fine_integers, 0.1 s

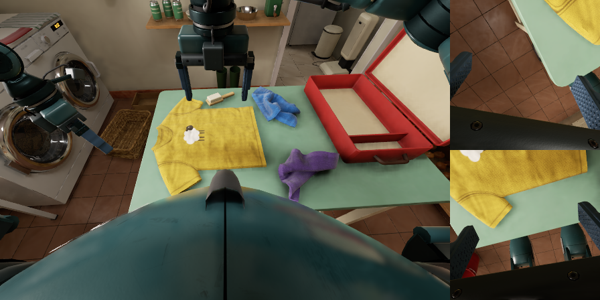R 416 18 267, 0 0 -100, 0 -100 0, 110. L 379 335 154, -3 -24 -97, -60 -77 21, 110. Base. Head 0 54. Camera 102 0 495, 58 0 -81, 0 -100 0
41581,1845,26750,-31416,10,-6,11000,37909,33466,15377,27545,-9180,739,11000,0,0,0,8,9493

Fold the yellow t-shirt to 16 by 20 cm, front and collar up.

41572,1843,26735,-31412,8,0,11000,39475,29967,14375,26356,-12347,846,11000,11,10,2,36,9487
